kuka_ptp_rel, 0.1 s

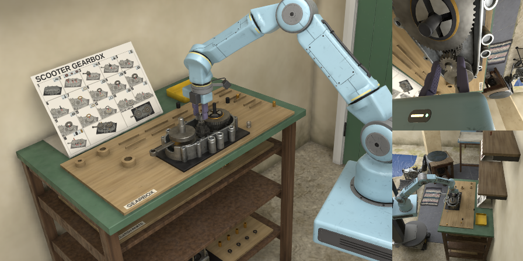R joints 16 41 26 87 -38 66 -76, 632 4 123, 0 1 -100, -96 27 0, 32. Torso joints 490. Camera -102 1148 847, 48 -72 -50, -85 -52 -8

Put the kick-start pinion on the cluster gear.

PTP_REL {A1 -0.02, A2 0.16, A3 -0.05, A4 0.14, A5 0.01, A6 -0.35, A7 0.19}
GRIP(22.4)
